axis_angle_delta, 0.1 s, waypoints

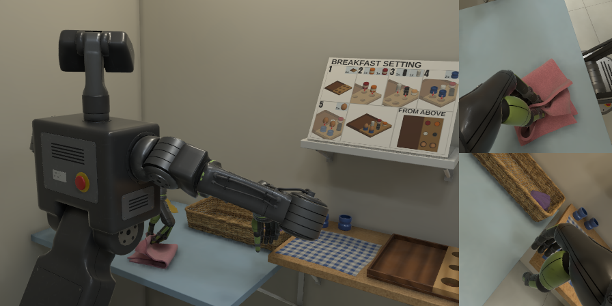R 422 -253 123, 1 1 -100, 96 28 1, 45, tips 15 17 124, 21 76 125, 4 77 125, -12 77 122, -27 79 109. L 350 131 59, -41 28 -87, -23 89 39, 0, tips 15 -36 126, 22 -52 126, 2 -50 125, -13 -47 122, -27 -49 109. Base. Camera -708 -872 707, 81 53 -23, 55 -83 2

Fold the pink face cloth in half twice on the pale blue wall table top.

right position: 0.0 0.1 0.0; rotation: -0.56 -0.83 0.02 0.1; gripper: 4.4; thumb: 0.0 0.0 0.0; middle: 0.0 -0.1 0.0; ring: 0.0 -0.1 0.0; little: 0.0 0.0 0.0
left position: -0.3 0.2 -0.3; rotation: -0.08 0.92 0.39 3.0; gripper: 0.0; thumb: 0.5 -4.1 -2.1; index: -0.3 2.1 -1.0; middle: 0.2 0.9 -0.5; ring: 0.0 0.0 0.0; little: 0.0 -0.1 0.0
base: 0.0 0.0 0.0
